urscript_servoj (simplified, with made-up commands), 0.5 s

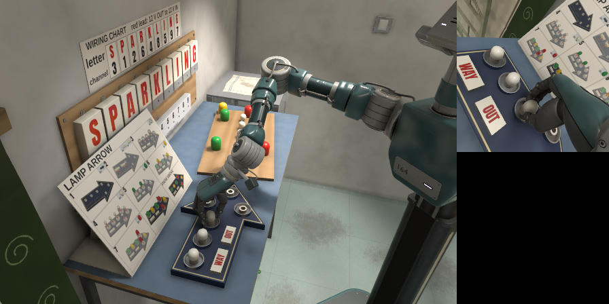R joints 102 60 -120 111 49 -56 80, 561 -248 58, 1 0 -100, 98 -19 1, 18, tips 16 31 124, 24 63 126, 6 64 125, -10 43 56, -22 41 51. Torso joints 699. Base. Camera 839 418 758, -37 -75 -55, -90 42 3
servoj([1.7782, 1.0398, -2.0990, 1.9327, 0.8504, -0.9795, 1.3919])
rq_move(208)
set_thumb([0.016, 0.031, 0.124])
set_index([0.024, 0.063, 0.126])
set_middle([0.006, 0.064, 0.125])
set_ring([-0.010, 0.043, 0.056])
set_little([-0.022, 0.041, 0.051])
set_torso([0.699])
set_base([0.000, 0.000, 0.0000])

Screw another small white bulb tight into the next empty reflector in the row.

servoj([1.6626, 0.7264, -1.9572, 1.6977, 1.1011, -1.6713, 2.3230])
rq_move(248)
set_thumb([0.019, 0.060, 0.111])
set_index([0.021, 0.044, 0.119])
set_middle([0.005, 0.046, 0.117])
set_ring([-0.010, 0.042, 0.056])
set_little([-0.021, 0.041, 0.051])
set_torso([0.700])
set_base([0.000, 0.000, 0.0003])
